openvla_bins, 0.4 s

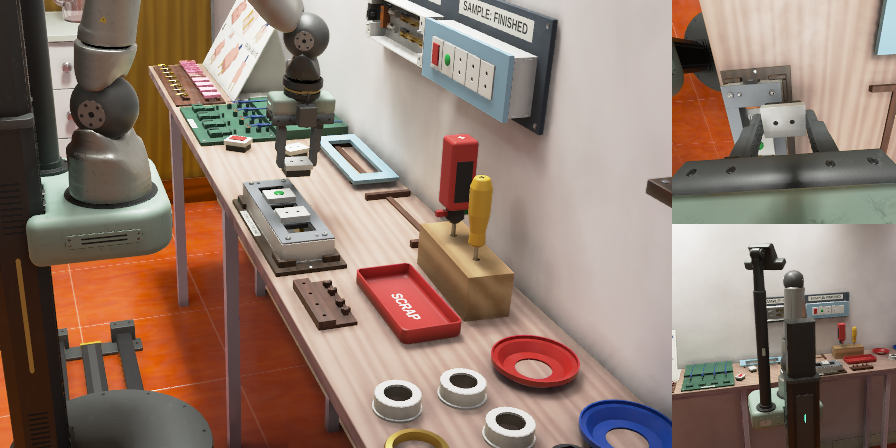R -70 -115 1555, -9 89 45, 94 -7 33, 49. Base. Camera 619, 3 -92 -40

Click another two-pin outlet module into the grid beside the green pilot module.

119 158 64 132 127 132 85 128 128 128
